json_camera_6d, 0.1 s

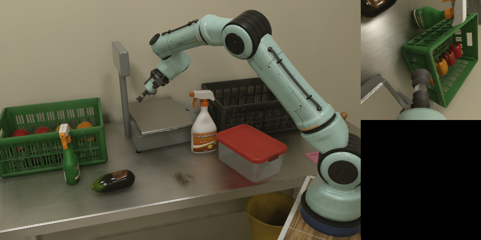R -150 -69 1257, -69 71 15, -69 -59 -42, 40. Camera 777, -2 -89 -45
{"arm": {"position": [-0.150, -0.069, 1.257], "rotation": [0.211, 0.397, -0.893, -0.692, -0.585, -0.423], "gripper": 0.040}}

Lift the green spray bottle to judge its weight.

{"arm": {"position": [-0.181, -0.037, 1.257], "rotation": [0.058, 0.202, -0.978, -0.619, -0.761, -0.194], "gripper": 0.040}}
